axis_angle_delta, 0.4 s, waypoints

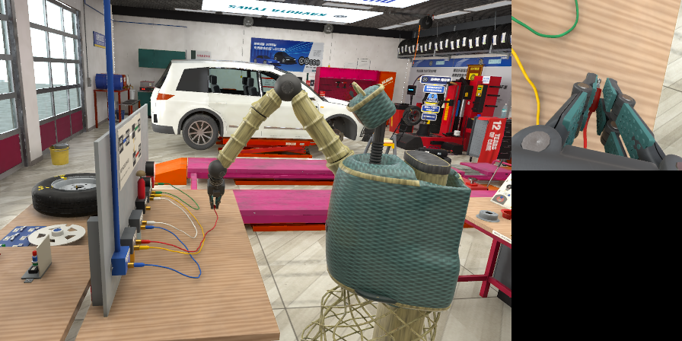R 725 -322 85, 14 -44 -89, -95 -30 0, 12. Base. Camera 359 1366 725, 10 -96 -26, -99 -11 6

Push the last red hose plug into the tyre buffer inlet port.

position: 3.9 5.7 3.2; rotation: 0.01 0.00 1.00 24.6; gripper: 0.0
base: 0.0 0.0 0.0
